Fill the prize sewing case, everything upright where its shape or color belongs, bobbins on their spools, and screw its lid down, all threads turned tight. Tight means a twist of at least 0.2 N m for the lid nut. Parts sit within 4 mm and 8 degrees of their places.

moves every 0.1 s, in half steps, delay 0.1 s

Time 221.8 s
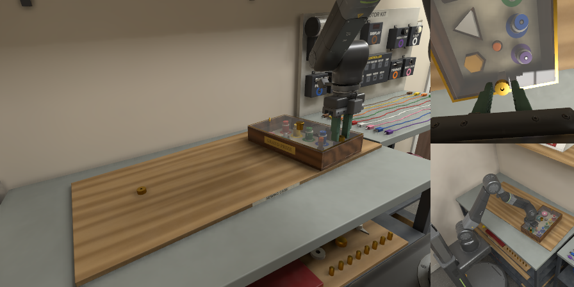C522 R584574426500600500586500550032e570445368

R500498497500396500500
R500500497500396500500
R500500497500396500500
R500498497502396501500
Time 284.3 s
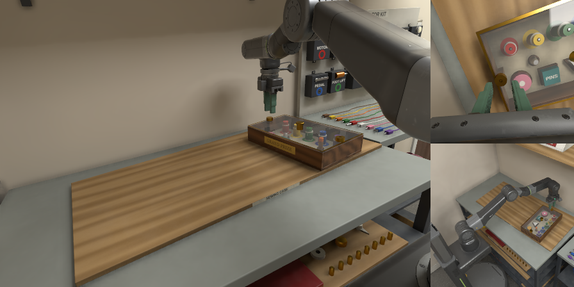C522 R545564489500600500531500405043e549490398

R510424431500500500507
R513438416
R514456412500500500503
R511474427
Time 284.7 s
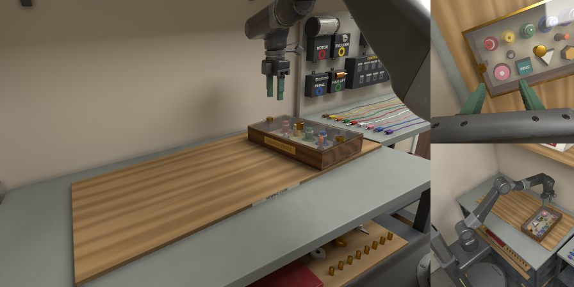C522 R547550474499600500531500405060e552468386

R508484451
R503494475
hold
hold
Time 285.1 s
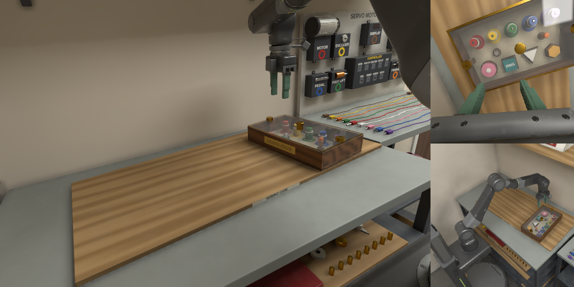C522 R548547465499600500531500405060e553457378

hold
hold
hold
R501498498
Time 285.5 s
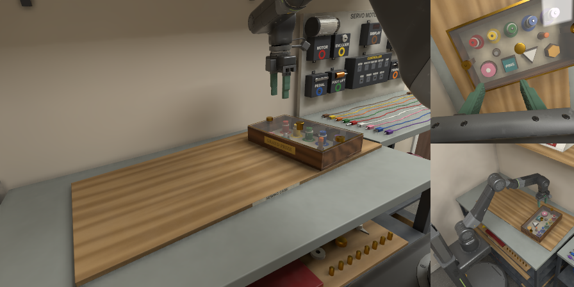C522 R548547465500600500531500405060e553457378

hold
hold
hold
hold
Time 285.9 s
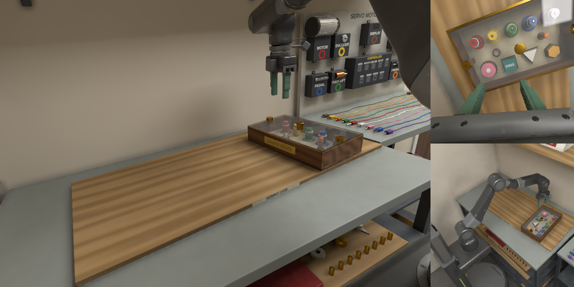C522 R548547465500600500531500405060e553457378

done
